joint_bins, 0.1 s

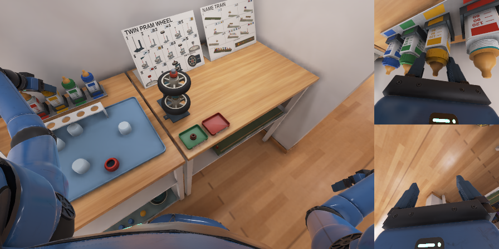R joints 56 27 78 0 -105 -56, 366 -642 710, 0 0 -100, 0 100 0, 94. L joints 52 56 52 25 -82 -43, 599 728 902, 57 6 -82, -11 99 -1, 53. Torso joints 532. Base. Head 7 55. Camera 101 8 1448, 57 7 -82, 12 -99 0

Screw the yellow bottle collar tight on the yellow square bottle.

128 128 128 128 128 128 255 128 129 126 129 128 125 123 128 128 128 128 128 128
